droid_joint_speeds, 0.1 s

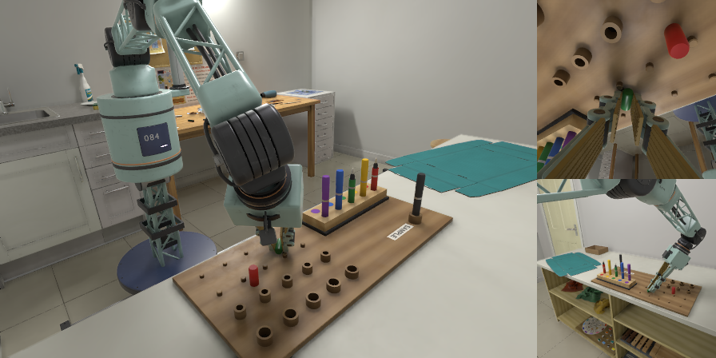R joints 11 79 44 20 86 31, 948 -63 42, -37 43 -82, -75 -66 0, 16. Torso joints 227. Base. Camera 1399 -447 440, -72 58 -39, 64 76 -5

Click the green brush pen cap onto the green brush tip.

[0.00, -0.04, 0.03, 0.00, 0.01, 0.00, 1.00, 0.000, 0.000, 0.000, 0.00]
